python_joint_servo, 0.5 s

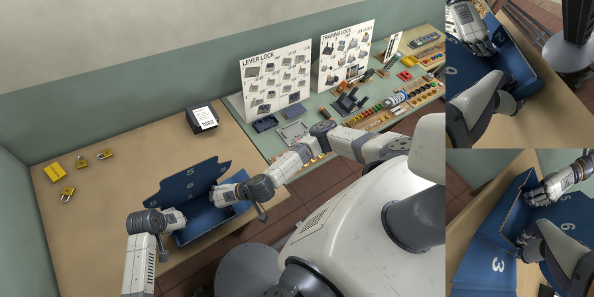R joints 38 29 -91 116 3 -63 17, 381 9 39, 41 -21 -89, 33 94 -7, 0, tips 15 38 124, 22 51 126, 4 50 125, -12 49 120, -27 48 109. L joints 18 47 -41 104 70 -74 -70, 400 222 27, 9 19 -98, 20 96 20, 24, tips 15 -39 122, 20 -79 127, 4 -78 127, -12 -79 124, -26 -47 70. Torso joints 798. Base. Camera 197 306 934, 32 -43 -84, -67 -73 12
right.servo_j([0.669, 0.500, -1.581, 2.018, 0.051, -1.108, 0.298])
right.gripper.move(0.000)
right.move_thumb(0.015, 0.038, 0.124)
right.move_index(0.022, 0.051, 0.126)
right.move_middle(0.004, 0.050, 0.125)
right.move_ring(-0.012, 0.049, 0.120)
right.move_little(-0.027, 0.048, 0.109)
left.servo_j([0.318, 0.825, -0.722, 1.807, 1.219, -1.286, -1.217])
left.gripper.move(0.024)
left.move_thumb(0.015, -0.039, 0.122)
left.move_index(0.020, -0.079, 0.127)
left.move_middle(0.004, -0.078, 0.127)
left.move_ring(-0.012, -0.079, 0.124)
left.move_little(-0.026, -0.047, 0.070)
torso.move(0.798)
base.move(0.000, 0.000, 0.000)

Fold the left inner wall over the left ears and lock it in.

right.servo_j([0.673, 0.496, -1.581, 2.010, 0.061, -1.105, 0.295])
right.move_thumb(0.015, 0.061, 0.114)
right.move_index(0.019, 0.033, 0.116)
right.move_middle(0.004, 0.047, 0.123)
right.move_ring(-0.012, 0.048, 0.119)
left.servo_j([0.330, 0.808, -0.736, 1.758, 1.227, -1.307, -1.227])
left.gripper.move(0.038)
left.move_thumb(0.016, -0.040, 0.122)
left.move_index(0.021, -0.096, 0.126)
left.move_middle(0.004, -0.090, 0.126)
left.move_ring(-0.013, -0.090, 0.123)
left.move_little(-0.025, -0.051, 0.074)
